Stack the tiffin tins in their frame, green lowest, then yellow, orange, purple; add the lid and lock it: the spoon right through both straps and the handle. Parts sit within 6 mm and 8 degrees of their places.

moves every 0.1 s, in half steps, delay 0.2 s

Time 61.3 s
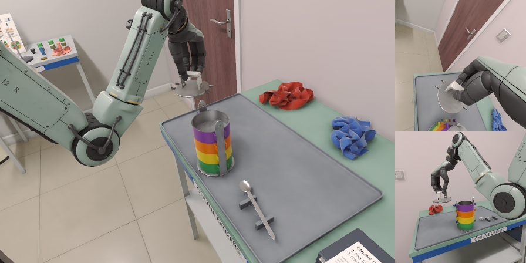C538 R484582434500600501532499595017t521538649i527575650m506573649r484571645e431585364

R518474457499538499500
R519480455499536499500
R522488452499536499500
R523494451499536499500
R522502449499536501500
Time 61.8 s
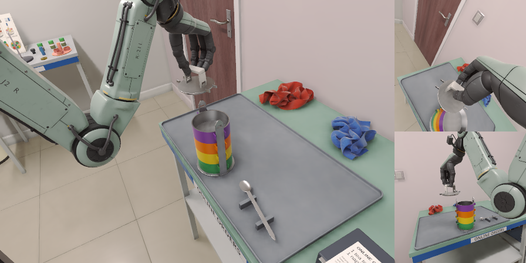C538 R489574422500600501563499577017t520538649i527574650m505573649r484571645e432585363

R522508449499536501500
R523518448499530499500
R523526451499524499500
R515524465499514499500
R508518483499506499500
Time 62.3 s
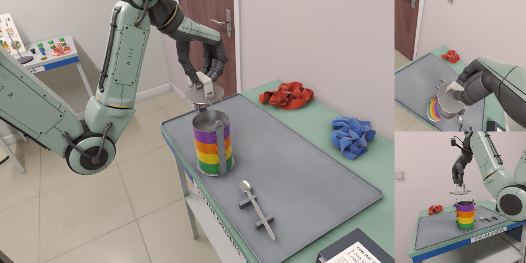C538 R495576408500600501585499552017t520538649i527574650m505573649r484571645e429587359

R504512493
R501508499
hold
hold
hold
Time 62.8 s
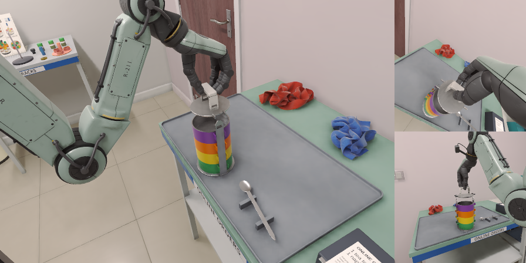C538 R498580403501600501589499546017t520538649i527574650m505573649r484571645e425589355

hold
R499500499501500501500
R499502499503500503500
R500506500503500503500
R500508500
R500508500501500501500
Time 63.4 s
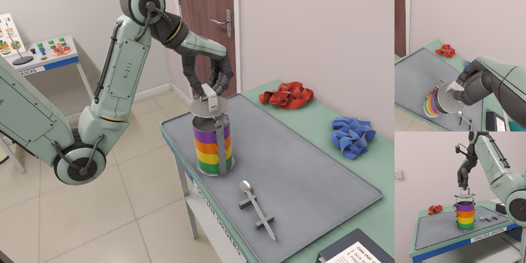C538 R497581403499600502589500546017t520538649i527574650m505573649r484571645e425589355

R500508500
R500510500
R499510499
R499510499
R500510500
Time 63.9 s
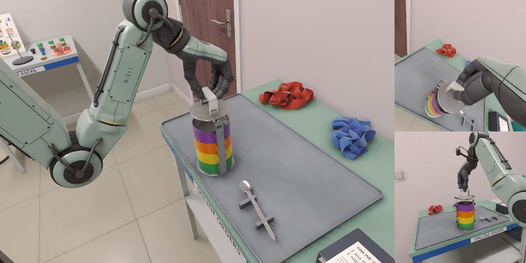C538 R497584403498600503589500546017t520538649i527574650m505573649r484571645e423589353

R500510500
R500510500
R500510500
R499510499
R499510499
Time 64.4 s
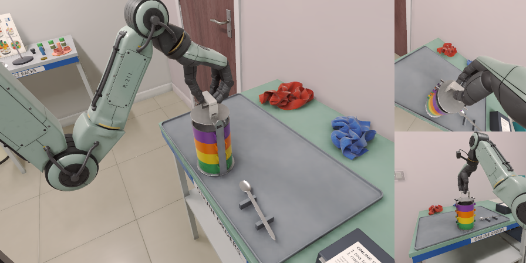C538 R497587403498600503589500546017t520538649i527574650m505573649r484571645e421590352

R499512499
R500510500
R500510500
R500510500
R500510500
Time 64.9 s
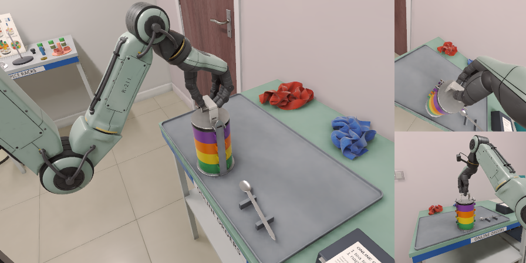C538 R497590403498600503589500546017t520538649i527574650m505573649r484571645e419591351

R500510500
R500508500t499524491m500495498r501496498
hold
hold
Rt499513496i500492497m500498499r500498500
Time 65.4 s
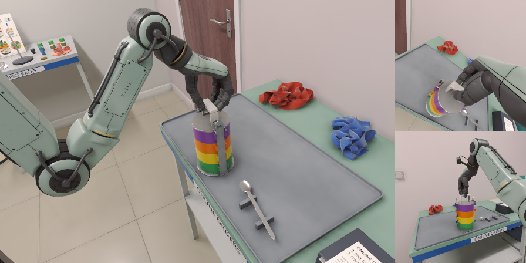C538 R497592403499600503589500546017t520538649i527574650m505573649r484571645e417591350

R500498500t501500500i500501500m501500500r499500500
Rt500499500m500501500
R500498500i500501500r500501500
Rm500501500
Rt499500500i500501500m500502500r500502500
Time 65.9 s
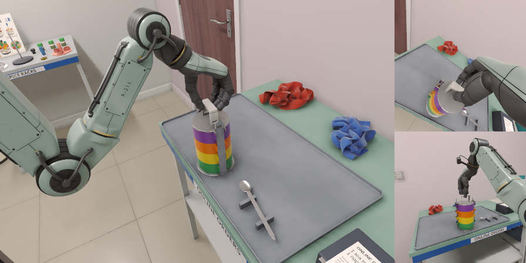C538 R497592403499600503589500546021t521535649i527576650m505574650r483572645e417591350

Rt500496500i500505500m500505500r500505500
Rt499493500i500508500m500507500r500510500
Ri500505500
Rt500498500
R500498500
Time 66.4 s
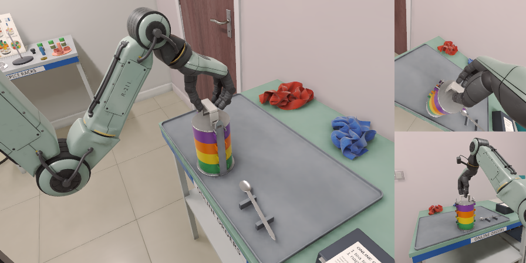C538 R497592403499600503589500546032t520530649i527583650m505581650r484580645e417591350

R500488500
R500478500
R500476500
R500478500
R500486500
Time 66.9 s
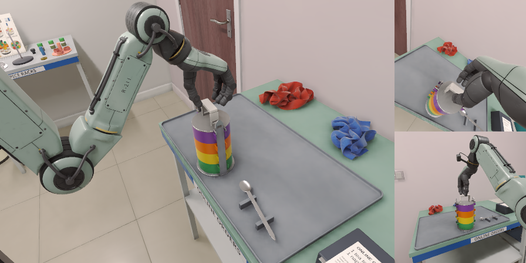C538 R497589403499600503589500546034t520530649i527583650m505582650r484583645e419591351

hold
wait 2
Rt499496501i499506501m500496498r500499500
Rt499483502i497520502m501481484r501488494
Rt500470501i495533500m502472463r502469472
Rt501466498i494532497m502478451r503467447
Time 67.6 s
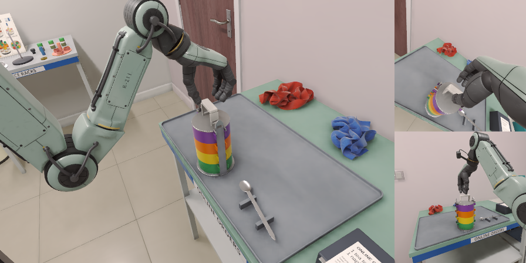C538 R497587403498600503589500546037t519527649i527587651m506579648r484582645e421590352

Rt501475497i495521496m502491461r502481450
Rt500486497m501497482r501498468
Rm500499493r500501487
Rm500500496r500501494
R501500496t500506501i500498500m500501497
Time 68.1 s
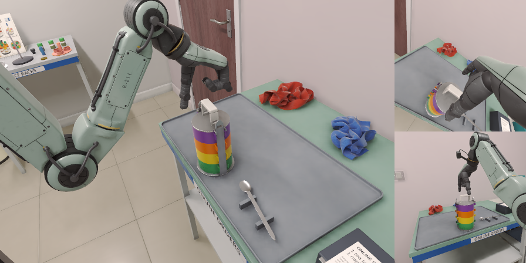C538 R497587403499600503589500546081t520488648i520625648m508552593r487548584e421590352

R509502481t500510501i500495501
R520506464500502500500t500512501i500493501
R533520443500506500500t500511500i500491501
R542536427499510499500t500510500i500490501
R542550422499514499500t500510500i500490500
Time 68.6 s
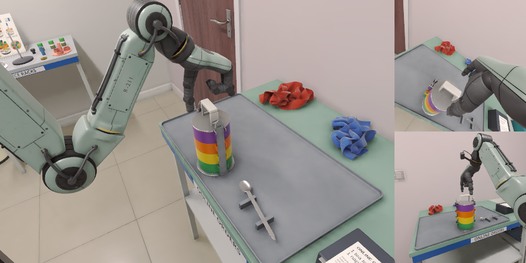C538 R500588397499600503589500545067t520499649i520618650m508552589r487549580e421590351

R541560426499514499500t500509497i500490500
R538568432497514497500t501510490i500490496
R534574436496516499500t502511483i500489491
R533580440496516499500i501490486
R531584442499514499500t501505490i502491485
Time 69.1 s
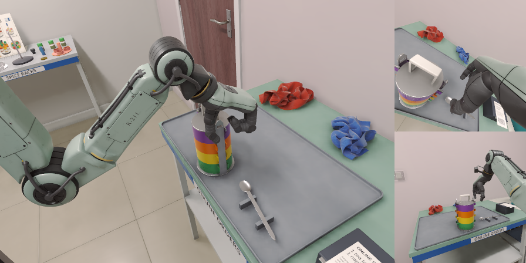C538 R511604376499600502594500533041t520516642i520600648m508552589r487549580e415592344

R529586448499514499500t500506496i502492490
R525586455497514497500t501509498i502491496
R518580465497512497500t500510499i501490499
R512568475497508497500i501495500
R506548487i501495500
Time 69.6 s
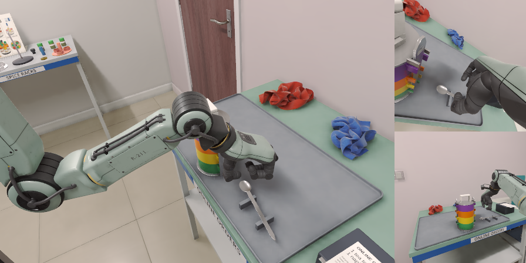C538 R519627362499600501598501520021t522528629i523584631m508552589r487549580e409592341

R504528496t500504500i500496500
R501514499t500496500i500497499r500500499
R500506500t501502498i501493497m500500497r500500497
Rt501500500i500499500m499500500r500499500
Rt500503500m500500501r500500501
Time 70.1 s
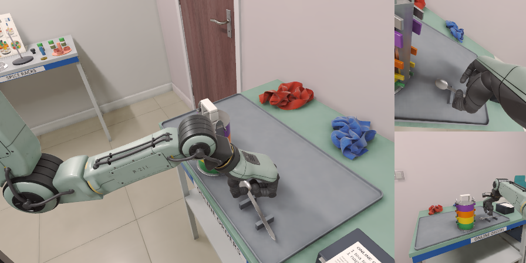C538 R521637359500600500598500518013t522533629i523577630m508552589r487549579e407593341

Rt500502500i500498500m500500501r500500501
R500500500t500507497i501493497m500500497r500500497
R500504500t500501500i500501500m500500501r500500501
R500512500500502500500r500500501
R500522500m500500502
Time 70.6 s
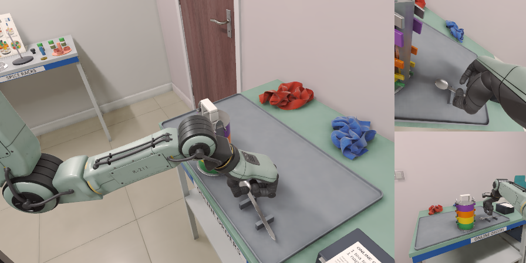C538 R521637359500600500598500518004t523539627i524571628m508552587r487548578e407593341

R499528501
R501528501
R500520500
R500512500
hold
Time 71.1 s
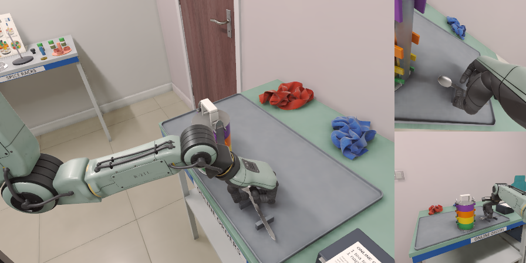C538 R521643359500600500598500517008t522537628i524576630m508552590r487548580e407593341

hold
hold
Rt500503500i500497500
Rt500505500i500496500
Ri501496500
Ri501495500
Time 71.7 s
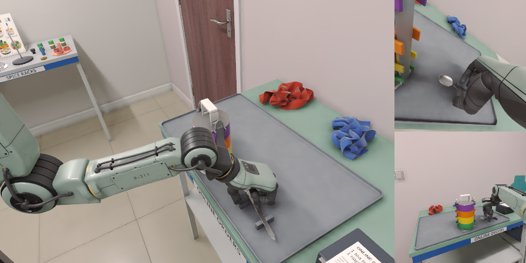C538 R521644359500600500598500517007t522537628i524575630m508552590r487548580e406593341

Rt500502500
Ri500496500
Rt500503500i500496500
Rt500504500i500496500
Rt500504500i501495500
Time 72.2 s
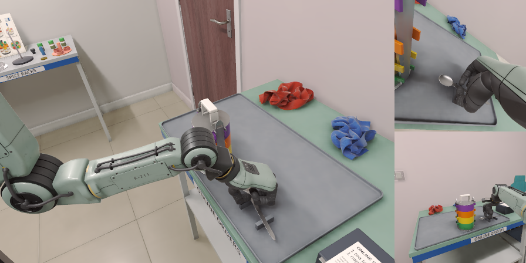C538 R521644359500600500598500517000t522542628i525569630m508552589r487548580e406593341

Rt500501499i500498499
R500502500t501504497i501495497m500500497r500500497
Rt501507496i501493495m500500496r500500496
Rm500500496
Rt501508496i502492496m500500496r500500497
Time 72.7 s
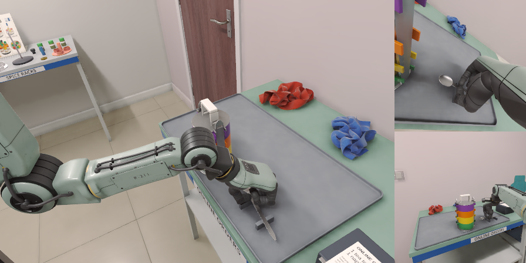C538 R521644359500600500598500517000t522543629i525567631m508552589r487548579e406593341

Rm500500496r500500497
Rm500500496r500500497
Rm500500496r500501497
R500490500m500500496r500501497
R500470500
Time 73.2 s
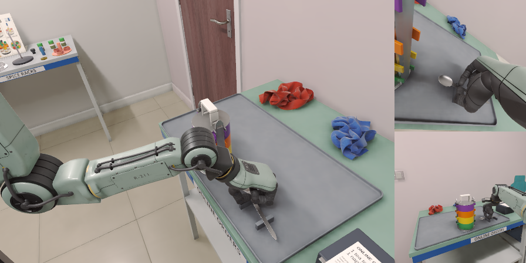C538 R521644359500600500598500517000t523543629i526566631m508552582r487548573e407593341

R500442500m500501497r500501497
R500414500
R500398500
R501394501m500501499r500502499
R501392501
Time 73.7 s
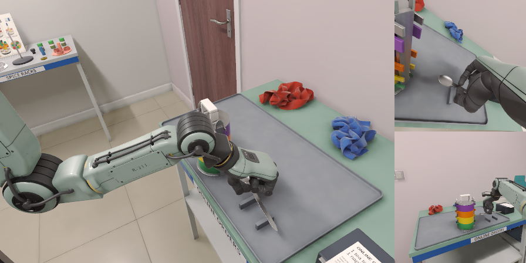C538 R521632359500600500598500517000t523543629i526566631m508553577r486550569e408593341

R499392504501498501500
R495394514
R490398526499498501500
R481406542499496501500
R473418559
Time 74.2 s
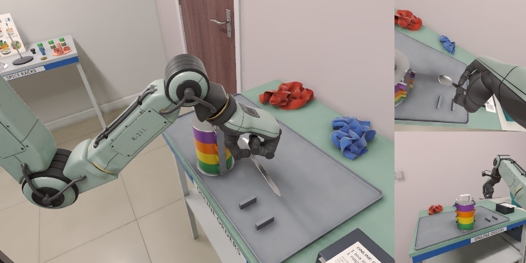C538 R520603361501600500598499518000t523543629i526566631m508554576r486552568e418591342

R467432575499498501500
R463446585499498501500
R459462592
R456476595501498501500
R456486598501496501500
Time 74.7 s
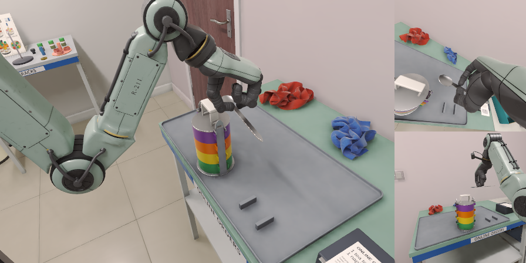C538 R513582378501600499598499520000t523543629i526566631m508554576r486552568e429589350

R456494598
R455502597499498501500
R456506595500496500500
R456510595
R456518595
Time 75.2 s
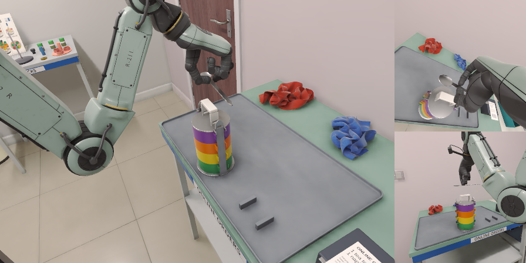C538 R501579405500600498598500522000t523543629i526566631m508554576r486552568e428587361

R455522594500498500500
R456524593500496500500
R459528592
R457534591501498501500
R457540588
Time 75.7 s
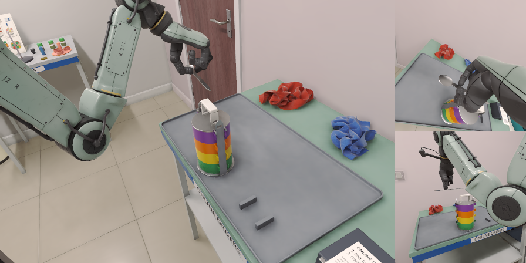C538 R487585434501600498597500524000t523543629i526566631m508554576r486552568e422585372

R457546585500498500500
R466550569
R477550546503498500500
R492542509503498500500
R510530468
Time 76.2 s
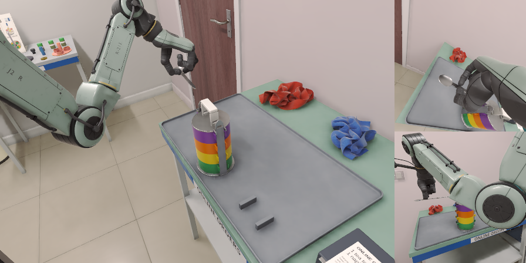C538 R477596455501600497597500525000t523543629i526566631m508554576r486552568e418584378

R519516452
R515504463
R508500480
R504500490
Rt502508497
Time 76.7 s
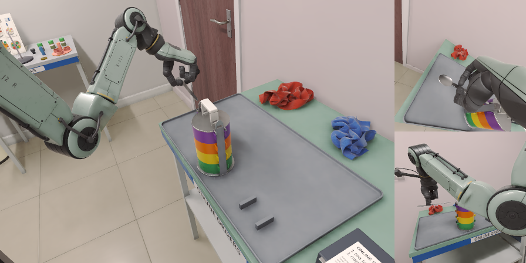C538 R479603450501600498597500526000t523543629i526566631m508554576r486552568e417587371

R501500499
hold
hold
hold
R503498494500498500500
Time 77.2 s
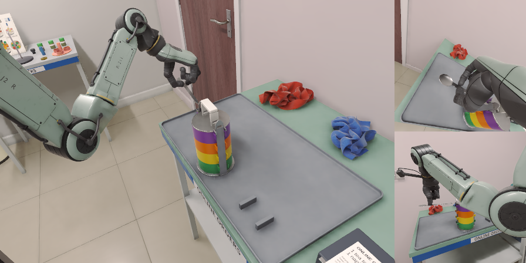C538 R479603449501600498597500526000t523543630i526566631m508554576r486552568e416587370

R505498486
R508500480500498500500
R508500480
R508500483
R506500484
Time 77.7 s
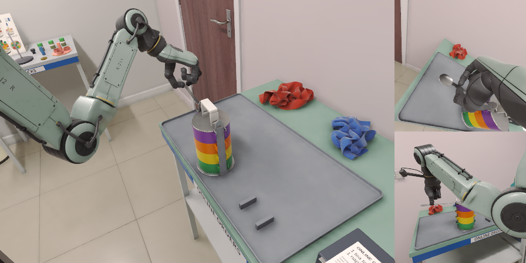C538 R480603446501600498596500527000t523543630i526566631m508554576r486552568e416588369

R506500484
R506500484
R504498490
hold
R501500499
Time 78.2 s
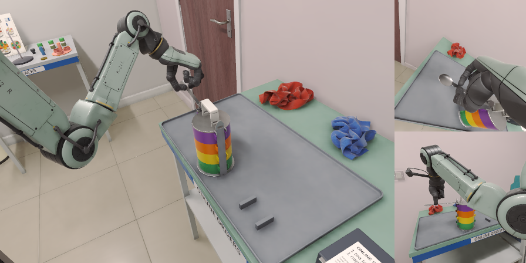C538 R482603442501600498596500528000t523543630i526566631m508554576r486552568e416589366

hold
hold
R499498504
R495498512
R494498513
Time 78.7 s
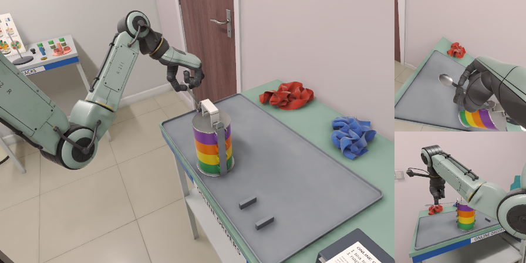C538 R482603442501600498596500528000t523543630i526566631m508554576r486552568e416589366

R494500513
R495500514
R495498514
R494498516
R494500513
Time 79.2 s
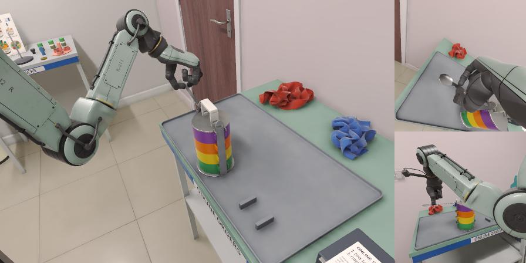C538 R481603445501600498596500527000t523543630i526566631m508554576r486552568e416588368

R495500509
R497500506
hold
hold
R500498500
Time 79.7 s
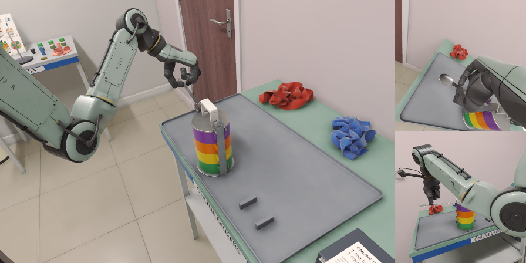C538 R479603448501600498596500528000t523543630i526566631m508554576r486552568e416587370

Rt501509495
hold
R501500496497498500500
R504500490496496499500
R504498487496496499500
R502498486496496499500
R504500484496496499500
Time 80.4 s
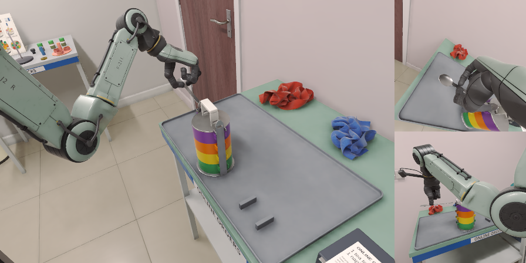C538 R480603447501600496596500529000t523543630i526566631m508554576r486552568e416587369

R506502481
R509500481
R508498483
R504498490
hold
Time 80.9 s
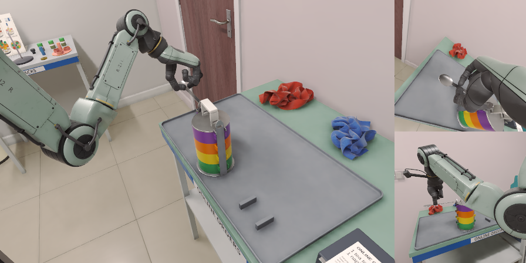C538 R481603442502600494595500531000t523543630i526566631m508554576r486552568e416588367

R500500500
hold
R501500499
R506500487
R510500474
